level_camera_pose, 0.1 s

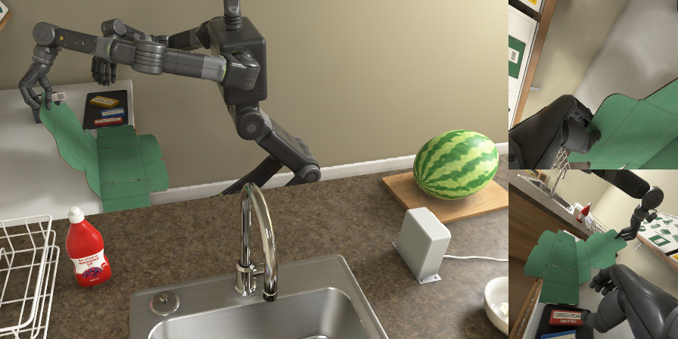R -561 723 1579, -3 97 -26, -10 -26 -96, 45, tips 15 17 124, 21 76 125, 4 76 125, -13 77 122, -27 79 110. L -650 644 1207, 30 90 -31, 95 -24 21, 0, tips 15 -38 123, 21 -49 125, 3 -49 125, -14 -49 122, -28 -49 109. Base. Camera 1740, 1 59 81, 100 -2 0
R360681645497597474490474404045t500500500i500500500m500500500r500500500l500500500 L337661552530590469595476521000t500500500i500500500m500500500r500500500l500500500 B500500500

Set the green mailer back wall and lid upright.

L337661552529590469595476518000t504469485i497522487m501508495r501505497
